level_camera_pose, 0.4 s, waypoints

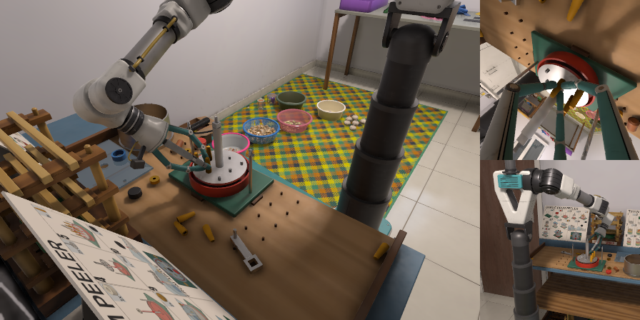R -99 473 607, 64 73 22, -55 24 80, 11, tips 0 -13 198, 8 5 198, -11 7 199. Base. Camera 567, -1 60 80, 100 2 0
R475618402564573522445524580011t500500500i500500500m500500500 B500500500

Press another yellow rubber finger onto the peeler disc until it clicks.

R475618402564573522445524580016t500498500i503502500m498501500
